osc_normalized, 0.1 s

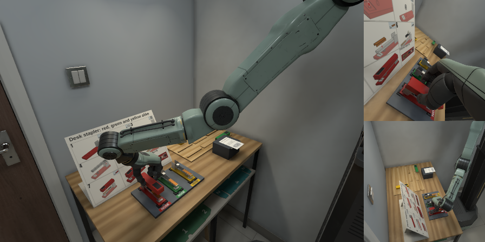R 488 329 868, 0 -2 -100, 3 -100 2, 25, tips 19 33 148, 31 78 150, 8 78 150, -13 52 67. Base. Camera -30 630 1383, 66 -63 -41, -70 -71 -2

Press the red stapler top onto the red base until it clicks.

[-0.002, -0.001, -0.022, 0.000, 0.000, 0.000, 0.81, 0.000, 0.000, 0.000, 0.000, 0.000, 0.000, 0.000, 0.000, 0.000, 0.000, 0.000, 0.000, 0.000, 0.000, 0.000]
